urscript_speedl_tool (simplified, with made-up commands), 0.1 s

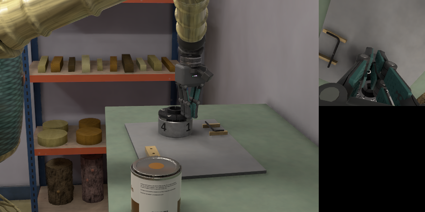R 99 421 1363, 1 100 0, -91 1 -40, 8. Base. Camera 517, 0 29 96, 100 -2 0

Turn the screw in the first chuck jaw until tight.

speedl(in_tool([-0.004, 0.036, 0.001, 0.02, 0.00, 1.56]), a=5)
rq_move(239)
set_base([0.000, 0.000, 0.00])
